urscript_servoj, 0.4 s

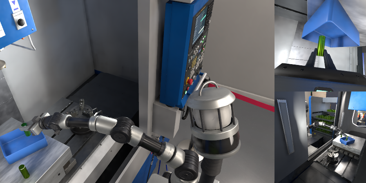R joints -15 56 -2 45 -8 15 10, 909 216 122, 88 18 -43, -19 98 0, 29. Torso joints 304. Camera -105 697 1121, 38 -67 -64, -87 -49 -1
servoj([-0.2646, 0.9757, -0.0297, 0.7868, -0.1369, 0.2598, 0.1804])
rq_move(197)
set_torso([0.304])

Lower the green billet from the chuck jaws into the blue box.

servoj([-0.2785, 1.0106, -0.0602, 0.8466, -0.1371, 0.1725, 0.2047])
rq_move(217)
